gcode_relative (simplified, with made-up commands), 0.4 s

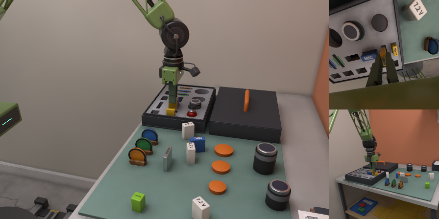R 802 218 906, 0 0 -100, -10 -99 1, 11. Base. Camera 940 -691 1332, -16 88 -44, 98 18 -1

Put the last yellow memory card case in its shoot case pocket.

G91 G1 X0.1 Y-0.5 Z-11.2 A0.0 B0.0 C0.0 S0.0
